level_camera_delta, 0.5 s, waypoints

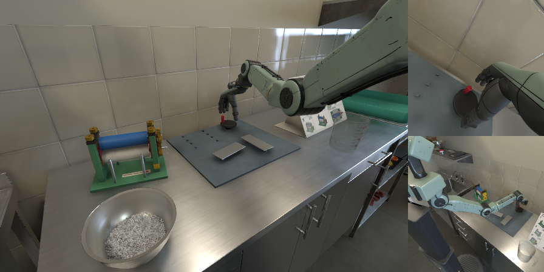R 120 353 964, 0 100 0, -48 0 88, 102, tips 19 -5 149, 27 116 150, 5 116 150, -16 117 146. Base. Camera 448, -1 45 89, 100 2 0

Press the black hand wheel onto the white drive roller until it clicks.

R501550501500499500499t500500500m500500500r500500500
